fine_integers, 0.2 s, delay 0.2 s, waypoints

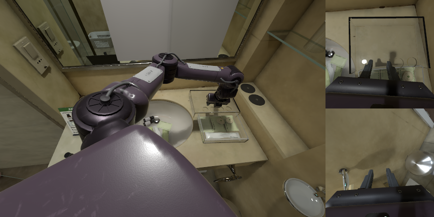R 298 -256 887, 77 -28 -58, -61 -4 -79, 36. L 618 303 911, 28 29 -91, 77 -64 3, 38. Base. Head 57 52. Camera 95 63 1494, 33 51 -79, 84 -55 0
29760,-25647,88674,-16461,18303,-11299,3577,61753,30336,91111,-26541,-12491,-5758,3840,0,0,0,9931,9094

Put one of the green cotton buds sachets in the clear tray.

29756,-25678,88675,-16458,18305,-11301,3577,60344,35425,91119,-25314,-14442,-5397,3840,16,29,-3,9926,9094
